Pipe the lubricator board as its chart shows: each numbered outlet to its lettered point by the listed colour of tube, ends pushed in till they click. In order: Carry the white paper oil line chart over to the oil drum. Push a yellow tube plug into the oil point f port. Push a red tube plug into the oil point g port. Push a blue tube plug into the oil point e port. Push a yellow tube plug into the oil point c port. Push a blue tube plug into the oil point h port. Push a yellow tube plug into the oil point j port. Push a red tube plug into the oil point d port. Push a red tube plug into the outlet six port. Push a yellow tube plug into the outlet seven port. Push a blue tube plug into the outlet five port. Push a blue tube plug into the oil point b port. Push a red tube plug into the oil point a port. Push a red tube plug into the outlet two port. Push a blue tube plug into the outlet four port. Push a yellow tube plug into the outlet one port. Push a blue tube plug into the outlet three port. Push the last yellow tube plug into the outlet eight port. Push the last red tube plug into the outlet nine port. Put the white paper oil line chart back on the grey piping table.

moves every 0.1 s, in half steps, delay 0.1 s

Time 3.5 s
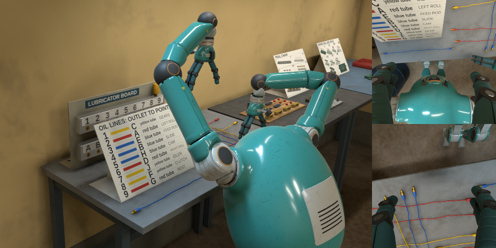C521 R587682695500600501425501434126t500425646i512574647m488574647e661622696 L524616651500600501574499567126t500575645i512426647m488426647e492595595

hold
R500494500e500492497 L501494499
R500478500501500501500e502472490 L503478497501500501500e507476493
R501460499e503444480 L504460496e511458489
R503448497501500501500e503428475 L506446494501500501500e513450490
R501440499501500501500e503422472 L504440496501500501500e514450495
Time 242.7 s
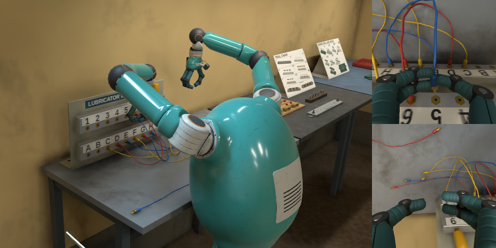C521 R517641724496600503433500426025t500479629i512520630m488520630e589609725 L457672689482597517432500427004t500511630i512492630m488490632e453603607

L470502516494510494500
L478500516497504497500
L486500512
L491500510
L488500511
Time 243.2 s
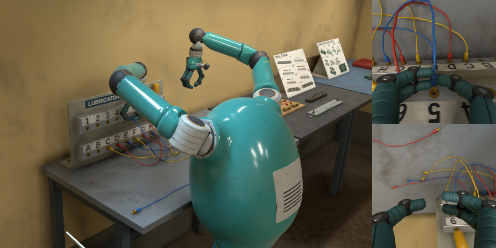C521 R517641724496600503433500426025t500479629i512520630m488520630e589609725 L450672692487598514428500431004t500511630i512492630m488490632e453608610

L486500512
hold
Lt500484488i500513492m500516490
L495500503t500482486i500514491m500517489
Lt500480485i500516490m500519488
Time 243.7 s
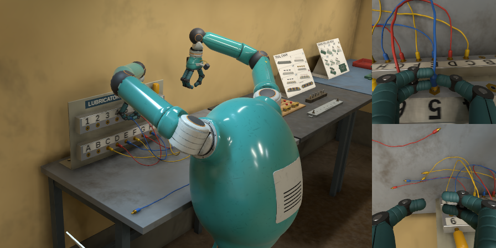C521 R517641724496600503433500426025t500479629i512520630m488520630e589609725 L449672694487598514428500431004t500511630i512492630m488490632e454610612

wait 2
L492500506
L488498511
L483498513502500501500
L480498517
L481496515
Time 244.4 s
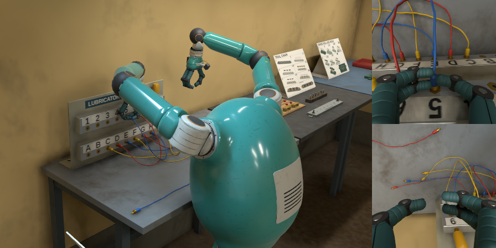C521 R518641724496600503433500426025t500479629i512520630m488520630e589609725 L448672695487598514427500431004t500511630i512492630m488490632e455610613

hold
hold
L495498503
L504500495e495484490
L506500494e498486493
Lt500481486i500515491m500518489
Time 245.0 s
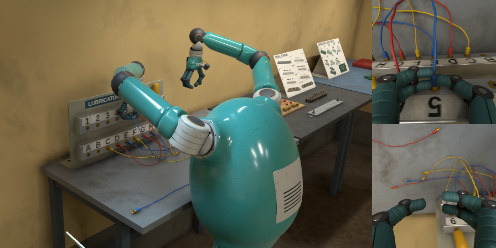C521 R517642725497600503433500426025t500479629i512520630m488520630e589609725 L447672695487598514427500431003t500511630i512492630m488490632e454609612

hold
Lt500480485i500516490m500519488
Li500515490
L503500499t500486489i500510493m500513491
L500500500t500498497i500499498m500501497
Lt500507501i500491500m500493499
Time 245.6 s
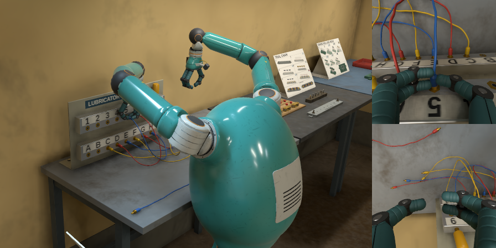C521 R517641724496600503433500426025t500479629i512520630m488520630e589609725 L447672695487598514427500431004t500511630i512492630m488490632e455609612

L500500500t500508501i500490500m500492499
Lt500508501i500491501m500492500
Lt500504499i500496500m500497500
L501496498t500502499i500498500m500498500
L514484483t500501499i500499500
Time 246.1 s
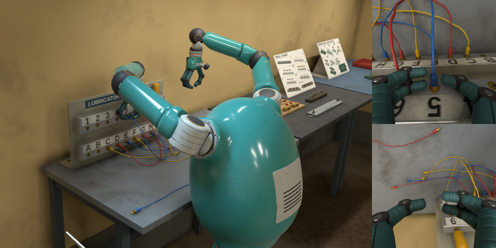C521 R517641724496600503433500426025t500479629i512520630m488520630e589609725 L447672695487598514427500431022t500520630i512481631m488481631e455609612

L522468463
L501450444498498499500m500499500
L469444433495498496500
L438450438496498494500e473476445
L417460446496496494500
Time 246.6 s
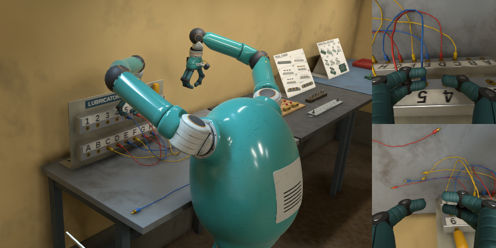C521 R517641724496600503433500426025t500479629i512520630m488520630e589609725 L447662683487598513428500431023t500521629i512480631m488480631e449602602

L411462442494496494500
L416464435493496496500
L425462426495496496500e481488448
L436462417495498496500e482484439
L445462409495498496500e484484432
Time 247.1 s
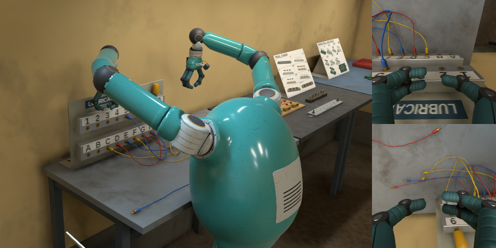C521 R517641724496600503433500426025t500479629i512520630m488520630e589609725 L423650663492599508431500428024t500521629i512480631m488480631e442599584

L455466406496496494500e485488430
L460462401496496494500e491484424
L467472405493496496500e492494432
L483478442
L495494482
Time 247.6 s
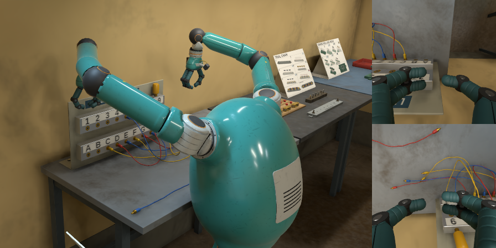C521 R517641724496600503433500426025t500479629i512520630m488520630e590608725 L412641638496600504433500426024t500521629i512480631m488480631e439596566

hold
hold
hold
hold
B499499500
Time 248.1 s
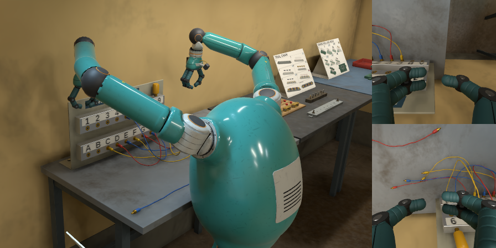C521 R517641724496600503433500426025t500479629i512520630m488520630e589609725 L412641637496600503433500426024t500521629i512480631m488480631e439596567

B498495500
B496489499
B494484499
B491479499
B490474499
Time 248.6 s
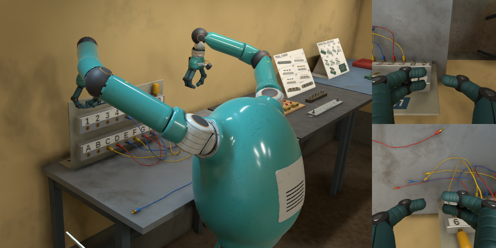C521 R521641726497600503433500426025t500479629i512520630m488520630e594609727 L416641639496600503433500426024t500521629i512480631m488480631e443596569

B488471498
B487468498
B486466498
B486465498
B486464498
